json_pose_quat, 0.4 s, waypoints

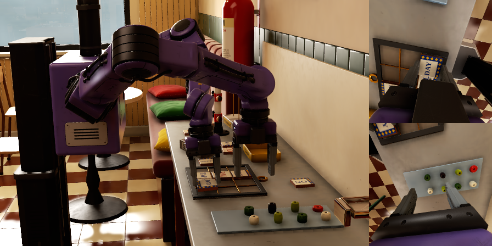R 460 -300 882, 0 0 -100, 100 2 0, 72. L 359 -122 800, 7 -14 -99, -100 -3 -7, 54. Base. Camera 230 -1532 1296, 5 97 -23, 100 -6 -2
{"right": {"position": [0.460, -0.300, 0.882], "rotation": [0.001, -0.698, -0.716, -0.001], "gripper": 0.072}, "left": {"position": [0.359, -0.122, 0.800], "rotation": [0.027, 0.713, -0.696, 0.074], "gripper": 0.054}, "base": [0.000, 0.000, 0.000]}

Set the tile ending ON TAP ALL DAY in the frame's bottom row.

{"right": {"position": [0.461, -0.300, 0.882], "rotation": [0.002, -0.699, -0.715, -0.002]}, "left": {"position": [0.359, -0.120, 0.796], "gripper": 0.049}}
